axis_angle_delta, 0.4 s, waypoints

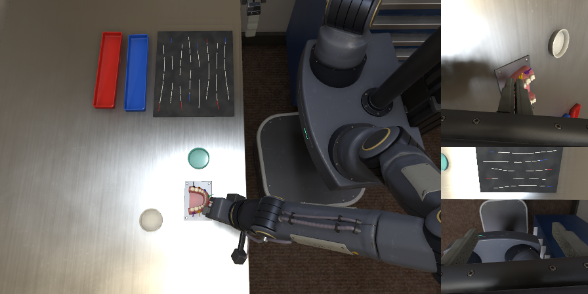R 355 -130 292, 0 0 -100, 0 -100 0, 110. L 482 263 40, 57 -19 -80, 74 -30 60, 2. Camera 461 345 860, -3 -29 -96, -99 10 0

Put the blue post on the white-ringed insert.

right position: 0.0 0.0 0.0; rotation: 0.51 -0.74 -0.43 0.1
left position: 0.0 0.1 0.0; rotation: -0.98 -0.02 0.18 0.1; gripper: 1.2
